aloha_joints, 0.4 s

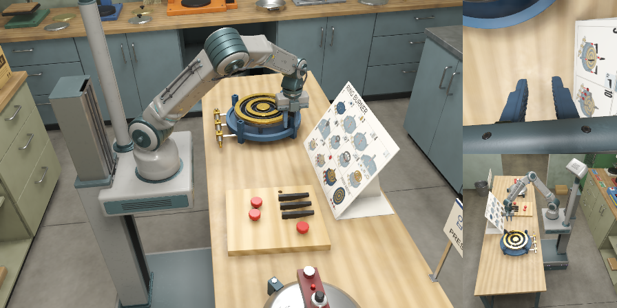R joints 27 41 58 104 -40 58 -44, 541 124 147, 0 1 -100, 100 2 0, 28. Torso joints 556. Base. Camera 258 -1050 922, 4 80 -60, 100 -9 -5
[0.471, 0.715, 1.005, 1.818, -0.700, 1.010, -0.771, 0.26, 0.556, 0.000, 0.000, 0.000]

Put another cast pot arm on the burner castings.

[0.637, 0.596, 0.839, 1.979, -0.592, 0.833, -0.351, 0.26, 0.556, 0.000, 0.000, 0.000]
